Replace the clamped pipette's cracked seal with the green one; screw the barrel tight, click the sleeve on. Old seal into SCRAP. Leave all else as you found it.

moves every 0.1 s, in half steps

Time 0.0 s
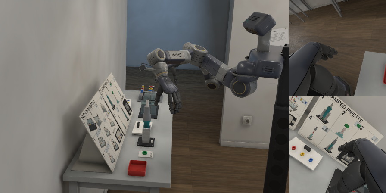C517 R537640801492599491400492499096t515488623i521606624m504606625r487607622l472604602e615645837 L527635664492600501437495578096t515512623i521394624m504394625r487393622l472396602e572587739

R503498500 L503498500
R501496499 L503496500
R501490499e499492499 L501490499e499492499
R503482500e500482500 L501482499e499484499
R503472500e500474500 L503474500e497476500
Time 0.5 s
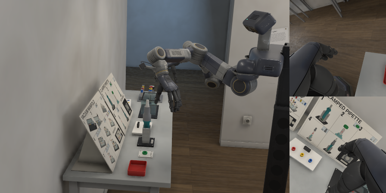C517 R537637801492599491400492499096t515488623i521606624m504606625r487607622l472604602e615642837 L527632664492600501437495578096t515512623i521394624m504394625r487393622l472396602e572585739

R503464497e500466500 L503464500e497468500
R503456497e499458499 L503456500e499462499
R503450500e497454500 L503450500e499458499
R503450500e497454500 L501450499e499456499
R501454499e497456500 L501454499e499458499
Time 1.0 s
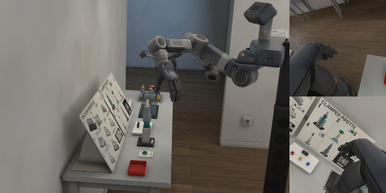C517 R537624801492599491400492499096t515488623i521606624m504606625r487607622l472604602e614631837 L527619664492600501437495578096t515512623i521394624m504394625r487393622l472396602e572574739

R501458499e499460499 L504458499e499462499
R503458500e500460500 L504460499e499462499
R503462500e500462500 L503462500e497464500
R503460500e500462500 L503460500e497464500
R503460500e500462500 L503460500e497464500
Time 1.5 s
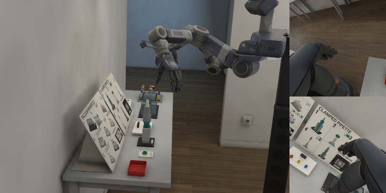C517 R537613801492599491400492499096t515488623i521606624m504606625r487607622l472604602e614619837 L527608664492600501437495578096t515512623i521394624m504394625r487393622l472396602e572563739

R503458500e500460500 L501458499e499462499
R501460499e500462500 L501460499e499462499
R501462499e500462500 L504462499e499464499
R503464497e500464500 L504464499e497466500
R503462500e501464499 L501462499e497464500
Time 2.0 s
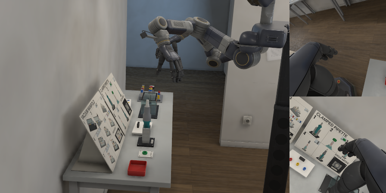C517 R537602801492599491400492499096t515488623i521606624m504606625r487607622l472604602e614609837 L527598664492600501437495578096t515512623i521394624m504394625r487393622l472396602e572552739

R503458500e501460499 L501458499e497462500
R503454500e499456499 L503454500e499458499
R504458499e500458500 L503458500e499460499
R503460497e500460500 L503460500e499462499
R501460499e499460499 L503460500e499462499
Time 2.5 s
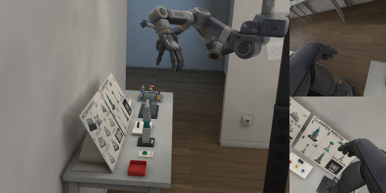C517 R537591801492599491400492499096t515488623i521606624m504606625r487607622l472604602e614597837 L527586664492600501437495578096t515512623i521394624m504394625r487393622l472396602e572540739

R503456500e499460499 L503458500e499462499
R503458500e500460500 L503460500e497464500
R503460500e500460500 L504460499e497462500
R503460500e500460500 L503458497e499460499
R504458499e499460499 L501458499e499462499
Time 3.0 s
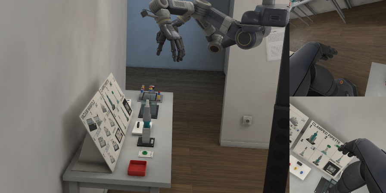C517 R537579801492599491400492499096t515488623i521606624m504606625r487607622l472604602e614586837 L527575664492600501437495578096t515512623i521394624m504394625r487393622l472396602e572529739

R503460497e499462499 L503462500e497464500
R501466499e501466499 L503468500e497466500
R503476500e504472499 L503476500e497472500
R503484500e503482500 L504484499e497484500
L503492500
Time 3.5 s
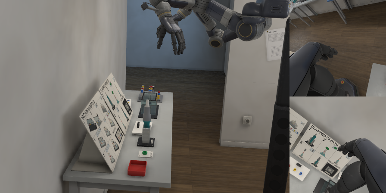C517 R537573801492599492400492499096t515488623i521606624m504606625r487607622l472604602e615578837 L528568664492600501437495578096t515512623i521394624m504394625r487393622l472396602e572520740

hold
hold
hold
hold
hold
Le490526504
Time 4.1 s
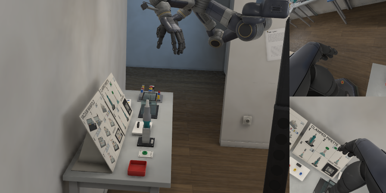C517 R537573801492599491400492499096t515488623i521606624m504606625r487607622l472604602e615578837 L527568664492600501437494578096t515512623i521394624m504394625r487393622l472396602e572520740

Le486542505
hold
Le494512500
hold
hold
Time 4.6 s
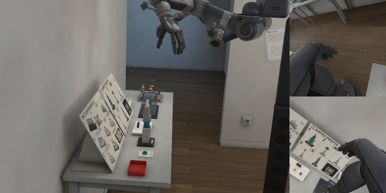C517 R537573801492599491400492499096t515488623i521606624m504606625r487607622l472604602e615577837 L527568664492600501437495578096t515512623i521394624m504394625r487393622l472396602e570526740

hold
hold
B501502501
B503509507
B508520516
B512532524
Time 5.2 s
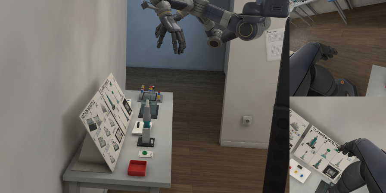C517 R534572797492599491400491497096t515488623i521606624m504606625r487607622l472604602e609577832 L527567660492600500436495576096t515512623i521394624m504394625r487393622l472396602e566526735

B515542531
B518549538
B520554542
B520557543
B519557543
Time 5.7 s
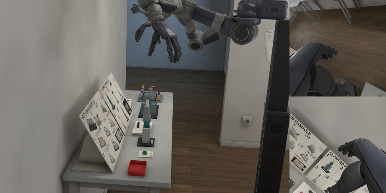C517 R505573752494599490402492482096t515488623i521606624m504606625r487607622l472604602e576577801 L518568616493600500425495566096t515512623i521394624m504394625r487393622l472396602e548526698

L511494503 B518554541
B517548537
B515541532
B512532525
B508520516
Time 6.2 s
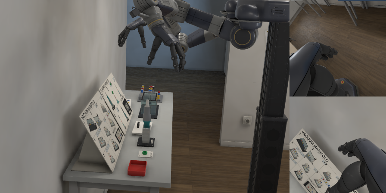C517 R487573710495599490405492469096t515488623i521606624m504606625r487607622l472604602e551577769 L519569576493600499417494555096t515512623i521394624m504394625r487393622l472396602e537526664

B503508506
hold
hold
hold
hold
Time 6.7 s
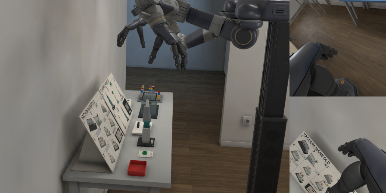C517 R487572710495599489405492468096t515488623i521606624m504606625r487607622l472604602e549577766 L520567576492600498416495555096t515512623i521394624m504394625r487393622l472396602e536526661

hold
hold
hold
hold
hold
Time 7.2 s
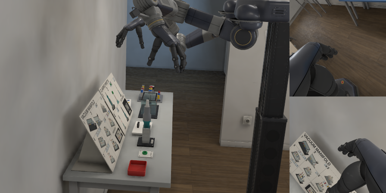C517 R486573707495599490406492468096t515488623i521606624m504606625r487607622l472604602e549577766 L519568574493600499416495554096t515512623i521394624m504394625r487393622l472396602e536526660

hold
Lr500501500
Li501500500m501500500r500518501l500505503
Li502500500r501547490l503533506
Lm502500500r502563461l507560489
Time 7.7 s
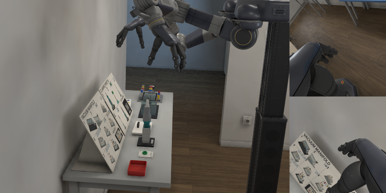C517 R486573708495599489406492468096t515488623i521606624m504606625r487607622l472604602e549577766 L519568575493600498416495555096t515512623i522395624m505394625r488413622l472405607e536526660

Li502500500r502546449l507559460
Lr501520456l502532454
Ll500507468
Lr501500493l501498489
Ll500499497
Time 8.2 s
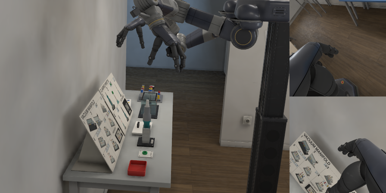C517 R487573708495599489406492468096t515488623i521606624m504606625r487607622l472604602e549577766 L519568575493600498416495555096t515512623i524395624m506394625r490460567l478461562e536526660

Rr500499500 Lr500500499l501500498
Ri501500500m501500500r500482501l500495503 Lr500500499
Ri502500500r501452490l503467506 Ll501500499
Rm502500500r502437461l507440489
Ri502500500r502454449l507441460
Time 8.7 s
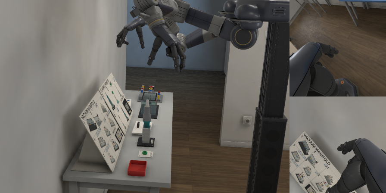C517 R486573708495599489406492468096t515488623i523605624m505606625r489548600l477557603e549577766 L519568575493600498416495555096t515512623i524395624m506394625r490460566l479461560e536526660

Rr502480458l502468454
Rr501497482l501494468
Rl501501491
Rr500501495l501501496 L504500502t500497501i500506501m500503500
Rr500501496 L502506514500506503500t500489501i500515501m500512500
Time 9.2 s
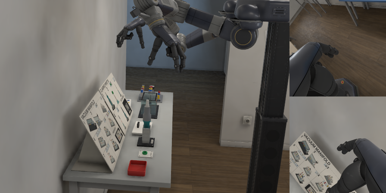C517 R486573708495599489406492468096t515488623i524605624m506606625r490540568l479539561e549577766 L519568575492600498417494555096t515511623i524398625m506395625r490460566l479461560e536526661

Rr500500498l500500498 L501512531501514504500t500488501i500514501m500512500
Rr500500499l500500499 L503520554501522507500t500488500i500511500m500512500
L502526571501530510500t500489500i500511500m500512500
L501530579501532513500t500487500i500510500m500512500
L500532581501532513500t500493500i500504500m500511500e555528577
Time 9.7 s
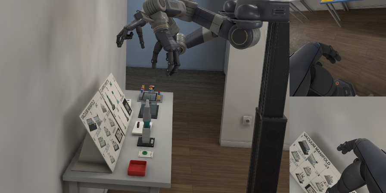C517 R487573708495599489406492468096t515488623i524605624m506606625r490540566l479539560e549577766 L518575593483599503434487574059t515491624i524418626m506416625r490460566l479461560e547526678

L500532578502534511500t500495500i500503500m500505500e557538572
L499532576502534511500t500501500i500501500m501500500e563534567
L499532576502534511500t500491499i500506499m500503499r500500499l500500499e568532560
L500532575502534511500t500498500i500501500m500501500r500501500l500500499e569534553
L502532577504532513500t500492500i500504500m500505500r500500499e573526545
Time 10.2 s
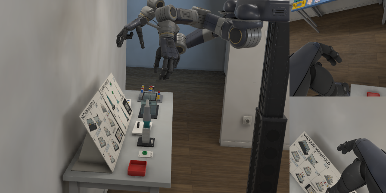C517 R486573708495599489406492468096t515488623i524605624m506606625r490540566l479539560e549577766 L517585615474596511464480591049t515485624i524422625m506420625r490460566l479461559e565536696

L500532578504532513500t500501500i500498500m500500501r500500501l500500501
L499532576502534511500t500501500l500500501
L497532575502534511500m500498500e572526527
L497532575502534511500e575532524
L500534575502534511500e575530518
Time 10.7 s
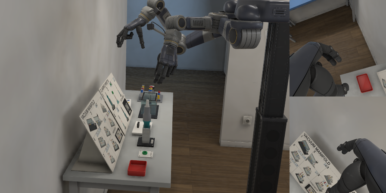C517 R487573708495599489406492468096t515488623i524605624m506606625r490540566l479539560e549578766 L516594637469592522498476597050t515486624i524420625m506420625r490460567l479461560e588542705

Re500496500 L500532575502534511500e572522511
L497532575504532513500
R503500497 L497534575504532513500
L497532575501534513500
L497532575501534513500
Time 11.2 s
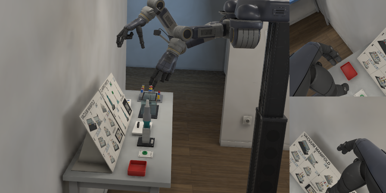C517 R486573708495599489406492468096t515488623i524605624m506606625r490540566l479539560e549577766 L515603659467588534532476592051t515486624i524420625m506420625r490460567l479461560e607548707

L497532575502534511500
L497532575502534511500
L497532575504534513500
L497532575504534513500
L497532575502534511500
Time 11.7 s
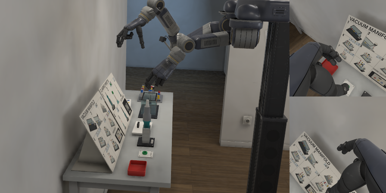C517 R486573708495599489406492468096t515488623i524605624m506606625r490540566l479539560e549577766 L513612682471584546562480576051t515486624i524420625m506420625r490460567l479461560e619556704

L497532575502532511500
L497532575502532511500
L497532575501534513500e517568477
L497534575504534513500e511572474
L498536569504534513500e503568473
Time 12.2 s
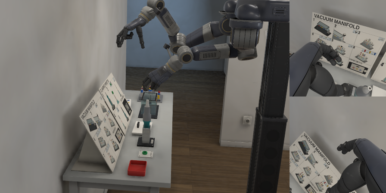C517 R486573708495599489406492468096t515488623i524605624m506606625r490540566l479539560e549577766 L512622704478580556585487551051t515486624i524420625m506420625r490460567l479461560e624572699

L495540561502532511500e497570470
L497542548502530511500e491570466
L498542537504526510500e491576457
L497550530502528511500e486584445
L494556524502528511500e480588432
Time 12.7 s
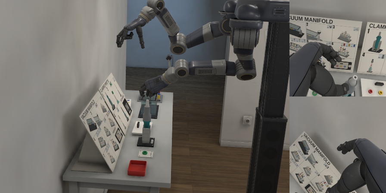C517 R486573708495599489406492468096t515488623i524605624m506606625r490540566l479539560e549577766 L511635717486577562597497525051t515486624i524420625m506420625r490460567l479461560e623592688

L487532512504518510500e469606399
L494516505503510506500e458616360
L508520503499506501500e454594359
L510520502499504501500e459556394
L507516502500504503500e467530430
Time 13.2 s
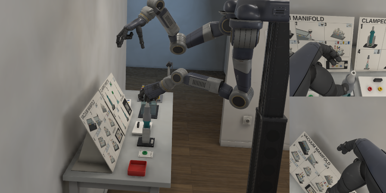C517 R486573708495599489406492468096t515488623i524605624m506606625r490540566l479539560e549577766 L511642719489577563599501517051t515486624i524420625m506420625r490460567l479461560e613617656

L507508502e481514464
Le493504490
L503498500
hold
hold
hold
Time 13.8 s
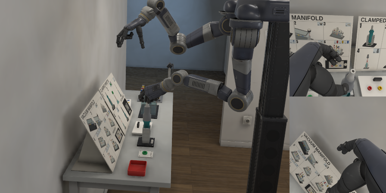C517 R486573708495599489406492468096t515488623i524605624m506606625r490540566l479539560e549577766 L511643719489577563599501516051t515486624i524420625m506420625r490460567l479461560e610619651

L501512507t500498500m500501500e484506488
L499526514501502499500t501488499i499506500m500506499r500500498l500500499e468510467
L498532513t500497500i500503500m500503500r500500499e461510462
L498532513503502500500t500488499i500506500m500506499r500500499e465508467
L499534514t499503500i500501500m500500501r500500501e475504485
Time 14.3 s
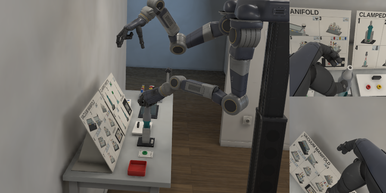C517 R486573708495599489406492468096t515488623i524605624m506606625r490540566l479539560e549577766 L510650723490576564599500515037t515477624i524425625m506425625r490460565l478461559e603621644

L502540520501502499500l501500501
L501542526i500499500
L500538521
L501528516
L501514507
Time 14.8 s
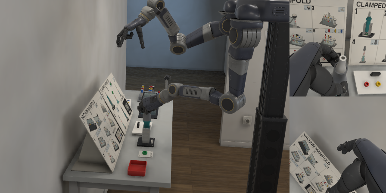C517 R486573708495599489406492468096t515488623i524605624m506606625r490540566l479539560e549577766 L510660728491576565599499514042t515482624i524425625m506424626r490460566l479461560e601620647

hold
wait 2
L501498499
hold
Lt500496500i500504500m500506499
hold
